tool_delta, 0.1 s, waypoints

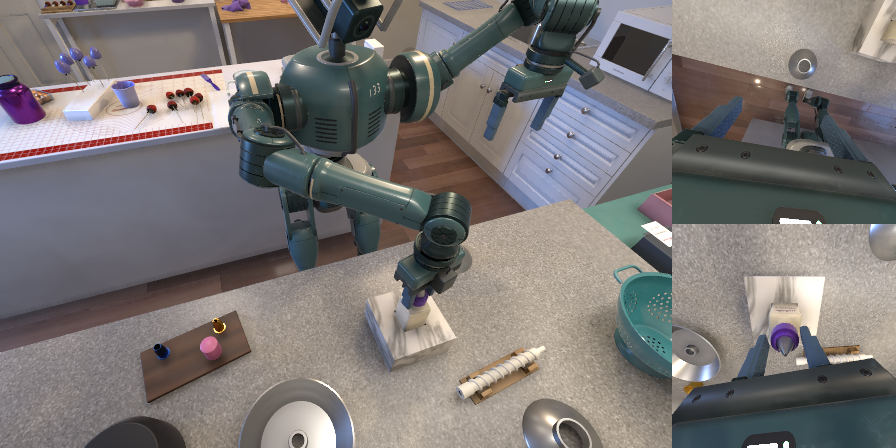R 162 541 321, 0 100 0, 85 0 53, 44. L 371 349 600, 0 100 0, -94 0 -34, 110. Base. Camera 705, 1 73 68, 100 -1 0

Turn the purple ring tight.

R500500500500500442500 L500500500
